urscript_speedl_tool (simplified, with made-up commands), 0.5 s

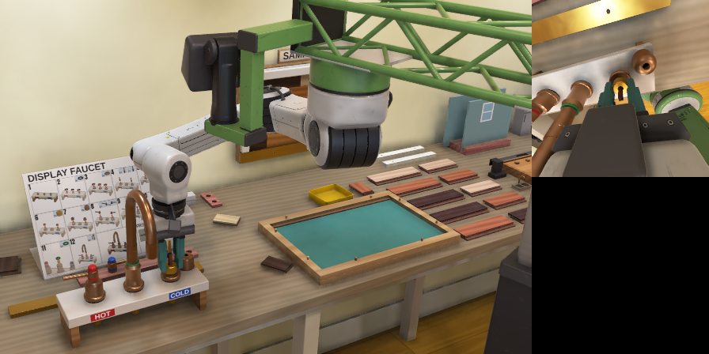R -179 766 1235, 0 100 -1, 90 1 43, 26. Base. Camera 1670, 1 41 91, 100 -3 0

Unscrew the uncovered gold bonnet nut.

speedl(in_tool([0.000, 0.000, 0.000, -0.01, 0.01, -1.76]), a=5)
rq_move(254)
set_base([0.000, 0.000, 0.000])
